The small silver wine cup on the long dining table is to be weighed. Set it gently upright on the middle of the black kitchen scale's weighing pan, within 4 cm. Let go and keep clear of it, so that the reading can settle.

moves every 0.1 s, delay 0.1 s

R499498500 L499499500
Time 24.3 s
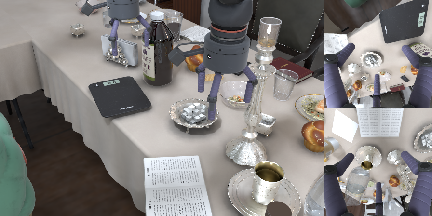C536 R531602387500600500441500581102e472494341 L476603458500600500441500581102e403493452

R502500499500499500500
R506502497500496500500
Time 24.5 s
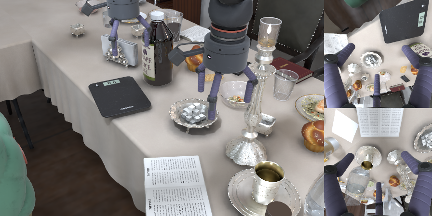C536 R531602387500600500441500581102e472494341 L476603458500600500441500581102e403493452

R516507493500494500500
R526512488500491500500 L498498500
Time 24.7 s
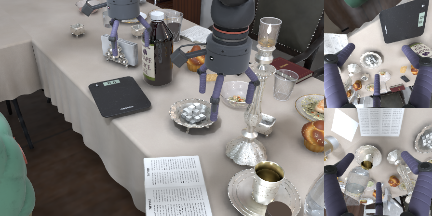C536 R533604386500600500438500579102e473496342 L476603458500600500441500581102e403493452

R538518484500490500500
R547524480500489500500
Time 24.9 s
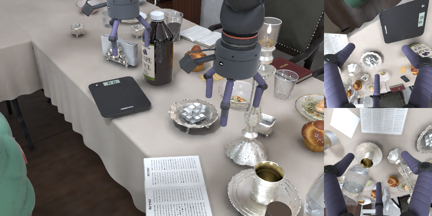C536 R541607383499600500433499574102e477499342 L476603458500600500441500581102e403493452

R552529477500489499500
R551534475500489499500
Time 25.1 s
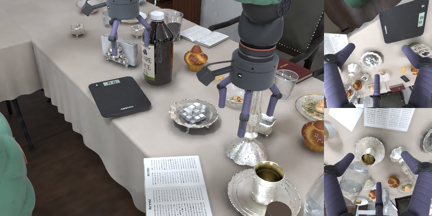C536 R548611380499600500429499570102e483505342 L476603458500600500441500581102e403493452

R540538478500491499500
R527541485500493499500
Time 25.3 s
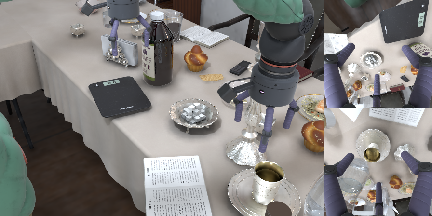C536 R556618376499600500425499566102e488513342 L476603458500600500441500581102e403493452

R513538492500495499500
R504530497
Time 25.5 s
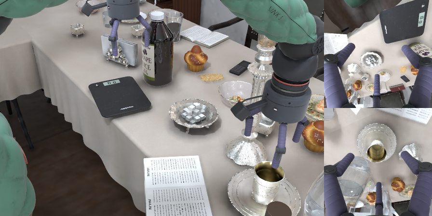C536 R559625374499600500423499564102e491518343 L476603458500600500441500581102e403493452

R500518499
hold
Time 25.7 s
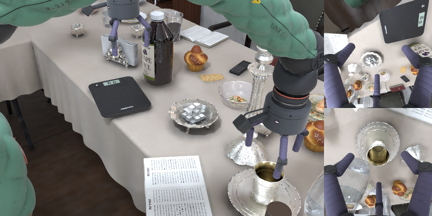C536 R560629374499600500422499563102e492521343 L476603458500600500441500581102e403493452

hold
hold
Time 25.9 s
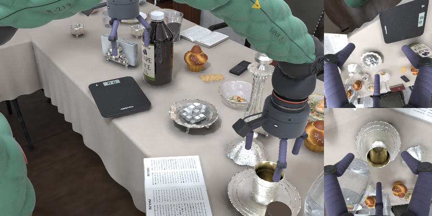C536 R560630374499600500422499563102e492521343 L476603458500600500441500581102e403493452

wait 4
R497497501
R497496501
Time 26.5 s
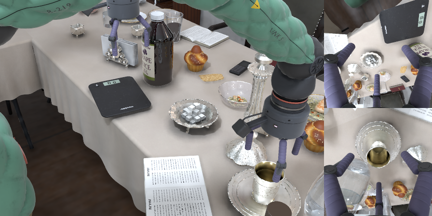C536 R560630374500600500422500563102e492521343 L476603458500600500441500581102e403493452

hold
hold
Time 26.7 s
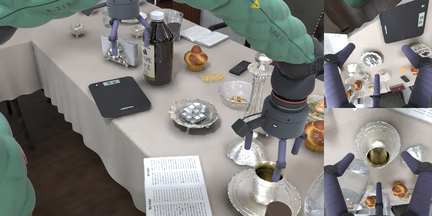C536 R559630374500600500422500563102e492521343 L476603458500600500441500581102e403493452

hold
R499503500500500499492
R499509500
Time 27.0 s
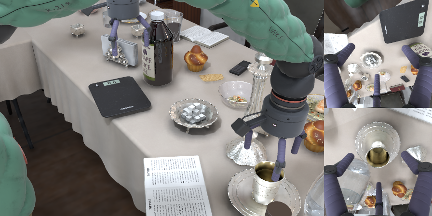C536 R559630374500600500422500563102e492521343 L476603458500600500441500581102e403493452

R499520500
R500529500
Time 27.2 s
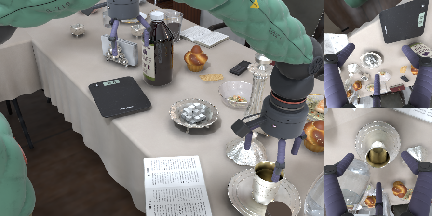C536 R559632374500600500422500563102e493522343 L476603458500600500441500581102e403493452

R500536500
R500536500
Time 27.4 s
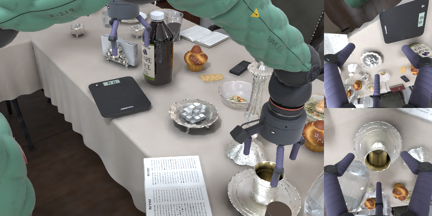C536 R559637374500600500422500563094e495526344 L476603458500600500441500581102e403493452

R499530500
R498520500
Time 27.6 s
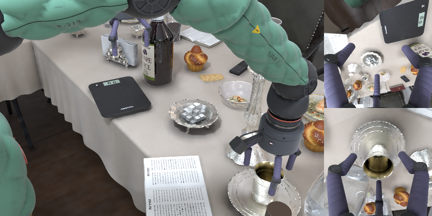C536 R560644374500600500422500563094e496531344 L476603458500600500441500581102e403493452

R498511500
hold
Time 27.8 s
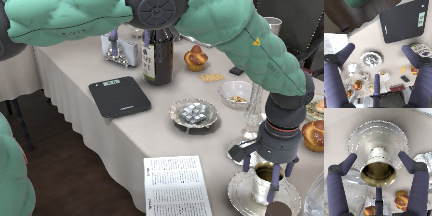C536 R560647374500600500422500563094e497532345 L476603458500600500441500581102e403493452

hold
R499498500500500500460
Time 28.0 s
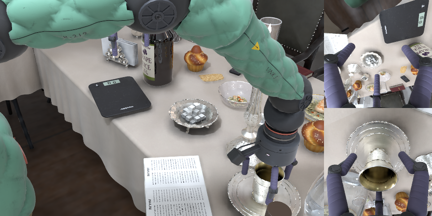C536 R559648374500600500422500563094e497533345 L476603458500600500441500581102e403493452

R499497500500500500460
R499497500500500500460
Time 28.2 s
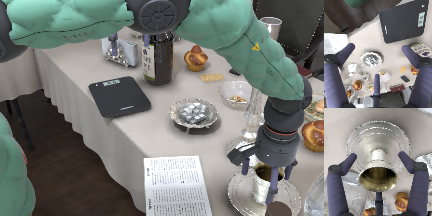C536 R559648374500600500422500563094e497533345 L476603458500600500441500581102e403493452

R499498500500500499460
hold
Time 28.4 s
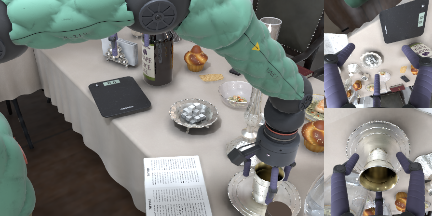C536 R560648374500600500422500563061e497533345 L476603458500600500441500581102e403493452

hold
R499497500
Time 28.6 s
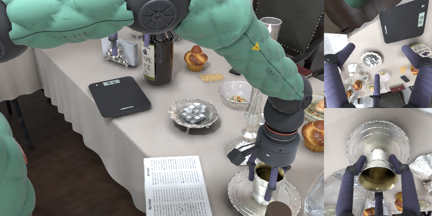C536 R560648374501600500422500563059e497533345 L476603458500600500441500581102e403493452

R499493500
R499488500
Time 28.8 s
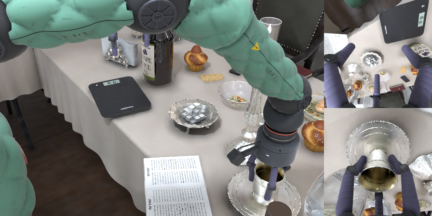C536 R560648374501600500422500563059e497532345 L476603458500600500441500581102e403493452

R499479501
R498472501
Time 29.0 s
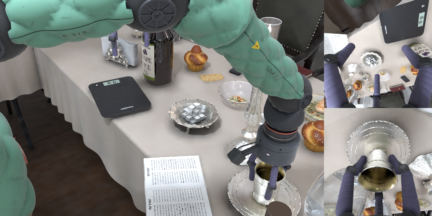C536 R560646374501600500422501563059e496531344 L476603458500600500441500581102e403493452

R498466501
R498465500
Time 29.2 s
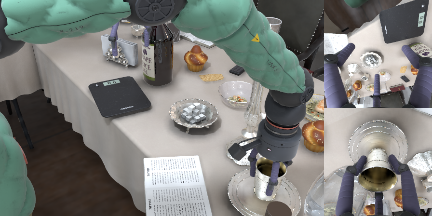C536 R560642374501600500422501563059e495527344 L476603458500600500441500581102e403493452

R498471500
R498479500
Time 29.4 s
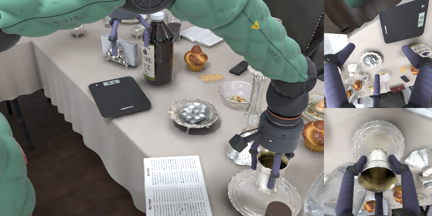C536 R560636374501600500422501563059e493524343 L476603458500600500441500581102e403493452

R498488500
R499493500
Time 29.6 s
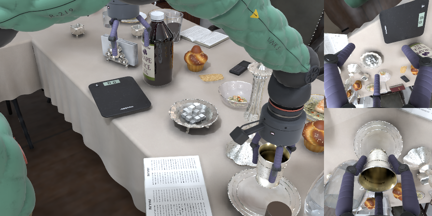C536 R559633374501600500422501563059e493522343 L476603458500600500441500581102e403493452

hold
hold
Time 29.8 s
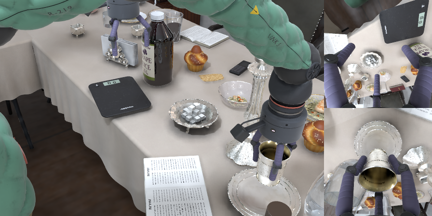C536 R559633374501600500422500563059e493522343 L476603458500600500441500581102e403493452

R494497503 L494498503
R487498507 L489498505
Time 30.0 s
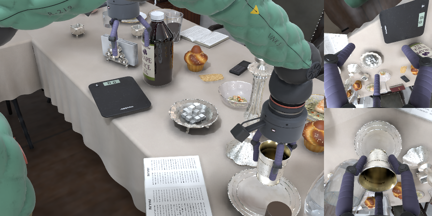C536 R559633374501600500422500563059e493522343 L476603458500600500441500581102e403493452

R476498515 L479499511
R466497522 L469499516
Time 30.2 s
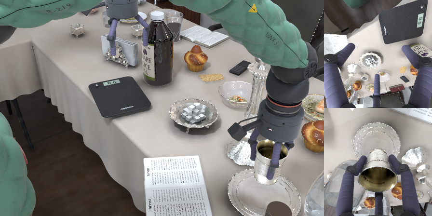C536 R556633376501600500422500563059e492520344 L473603459500600500441500581102e401492453

R455496530 L459499521
R448497535 L452498524
